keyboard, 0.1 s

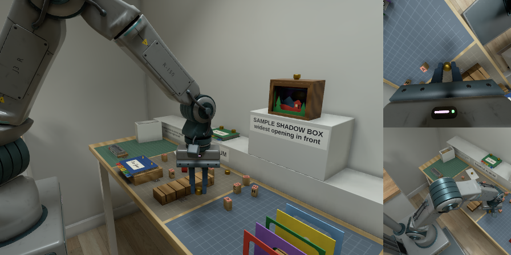R 14 325 558, 0 100 2, -100 0 6, 20. Base. Camera 408, 0 26 96, 100 2 0

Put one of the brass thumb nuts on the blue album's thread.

> a13 r4 w18 q11 x20
